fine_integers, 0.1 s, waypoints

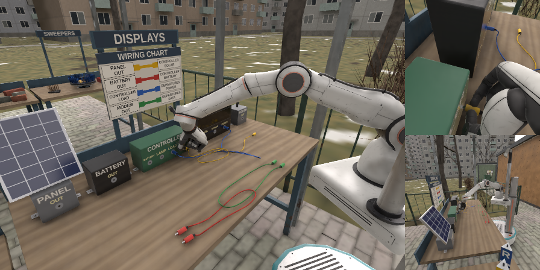R 629 552 31, 30 34 -89, 40 -89 -21, 0, tips 25 51 154, 26 79 156, 9 64 90, -14 60 81, -31 59 73. Base. Camera -317 756 594, 85 -27 -44, -30 -95 -1
62860,55160,3064,-27524,-5308,-5269,0,2473,5121,15434,2601,7885,15616,914,6392,9020,-1408,6048,8066,-3134,5922,7307,0,0,0

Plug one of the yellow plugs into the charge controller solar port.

63133,55422,3069,-27522,-5341,-5284,7,2966,7690,14042,3103,5573,14214,913,6442,9005,-1506,6146,7957,-3085,5918,7316,-2,22,-2
